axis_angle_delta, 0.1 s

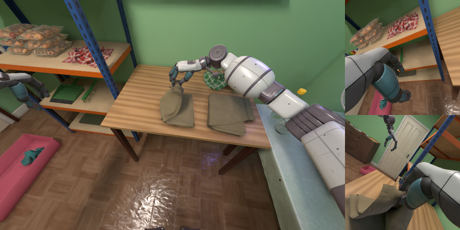R 788 -16 948, 3 45 -89, 5 89 45, 0, tips 20 46 153, 32 64 154, 7 68 155. L 600 585 999, 0 0 -100, -96 -28 -1, 60, tips 22 -17 153, 30 -98 154, 6 -98 155. Base. Head 0 52. Camera 211 0 1386, 62 0 -78, 0 -100 0

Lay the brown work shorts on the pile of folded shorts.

right position: -0.1 -1.7 -1.8; rotation: 1.00 -0.01 0.00 2.2; gripper: 0.1; thumb: 0.6 3.4 -1.5; index: -0.4 -2.0 -0.9; middle: 0.0 -1.2 -0.7
left position: 0.0 0.0 0.0; gripper: 6.0; thumb: 0.0 0.0 0.0; index: 0.0 0.0 0.0; middle: 0.0 0.1 0.0
base: 0.0 0.0 0.0
